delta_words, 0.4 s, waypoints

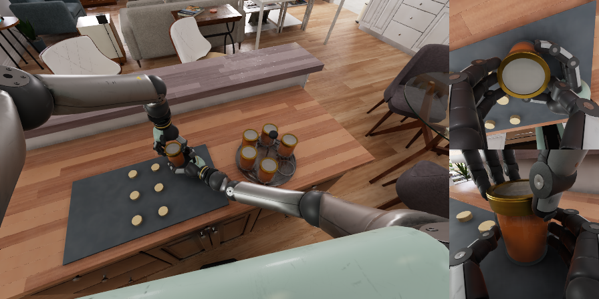R -211 686 462, -81 14 57, 57 1 82, 64, tips 0 -41 145, 23 41 147, 0 41 147, -23 40 146. L -217 626 463, 0 100 0, 100 0 -2, 65, tips 0 41 145, 23 -39 147, 0 -42 147, -23 -31 146. Base. Camera 738, 0 80 59, 100 0 0

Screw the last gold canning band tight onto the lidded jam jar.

R left 1 near 2 ccw 1 open 3t500497500i500502499m500501500r500501500 L away 2 ccw 1 open 4t500503500i500498500m500498500r500498500 B500500500
